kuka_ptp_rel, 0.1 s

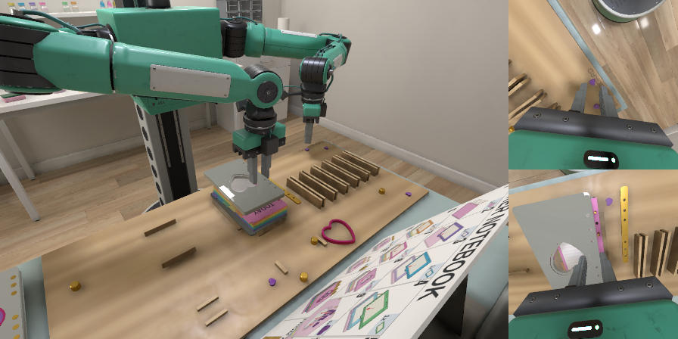R joints 100 19 -105 93 -81 78 -108, 588 -25 91, 0 0 -100, 1 100 0, 24. L joints 76 60 -81 124 82 -91 108, 473 266 56, 1 0 -100, -70 71 -1, 23. Torso joints 551. Base. Camera 996 -348 449, -67 50 -55, 60 80 0

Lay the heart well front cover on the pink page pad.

R: PTP_REL {A1 -0.09, A2 -0.58, A3 -0.26, A4 -0.28, A5 0.03, A6 -0.37, A7 0.00}
R: GRIP(0.4)
L: PTP_REL {A1 -0.05, A2 0.00, A3 -0.03, A4 -0.01, A5 -0.06, A6 0.05, A7 0.00}
